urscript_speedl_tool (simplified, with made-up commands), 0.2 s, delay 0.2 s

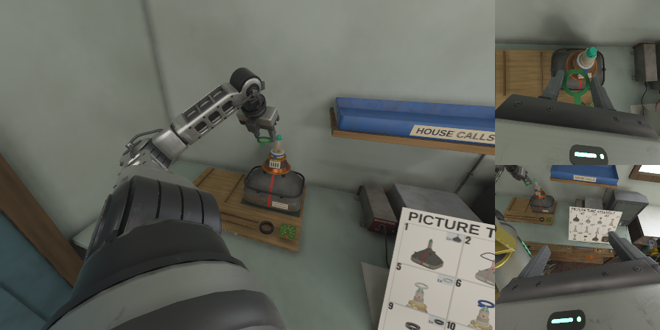R 229 -44 -185, 27 55 79, 95 -26 -14, 110. L 58 235 579, 30 82 49, 85 0 -53, 50. Base. Head 66 31. Camera 546, 0 51 86, 100 0 0

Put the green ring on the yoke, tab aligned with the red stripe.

right: speedl(in_tool([0.000, 0.000, 0.000, 0.00, 0.00, 0.00]), a=5)
right: rq_move(0)
left: speedl(in_tool([0.087, 0.034, 0.099, 0.00, 0.00, 0.00]), a=5)
left: rq_move(161)
set_base([0.000, 0.000, 0.00])
set_head([0.00, 0.00])
